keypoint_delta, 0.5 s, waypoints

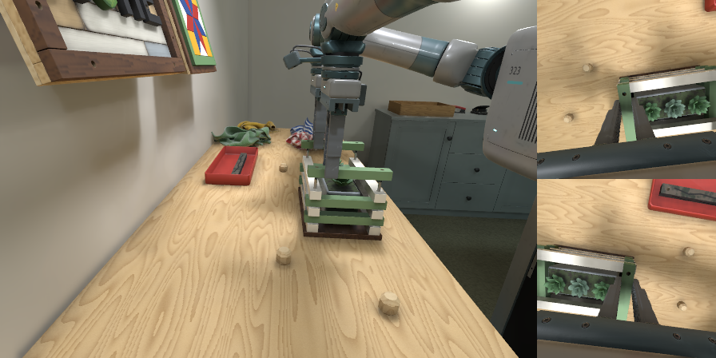R 132 183 760, 0 100 0, 4 0 100, 21. L 124 185 550, 0 100 0, 5 0 100, 21. Base. Camera 1127, 1 35 94, 100 -3 0

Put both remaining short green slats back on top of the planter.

R497509501501500509500500491 L498508501499500491500500509
